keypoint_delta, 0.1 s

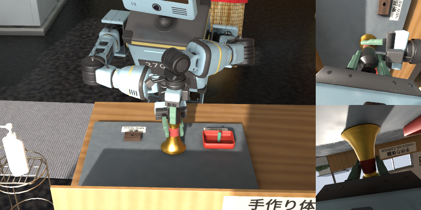R 58 845 1130, 11 35 -93, 99 0 12, 40. L 57 783 1139, 0 100 0, 20 0 98, 43. Base. Camera 933, 0 54 84, 100 0 0

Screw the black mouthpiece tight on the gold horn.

R500500500514500502487500499 L500500500521500478479499523 B500500500
